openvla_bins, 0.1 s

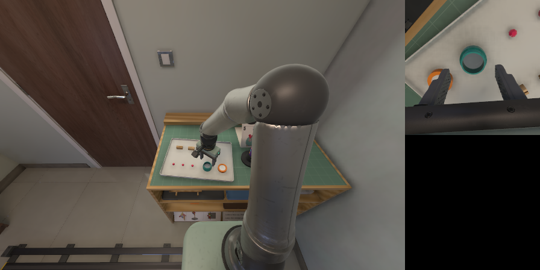R 27 134 714, 0 70 72, -81 -42 41, 64. Camera 689, 0 -69 -72

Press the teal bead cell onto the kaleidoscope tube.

128 129 129 128 128 128 148
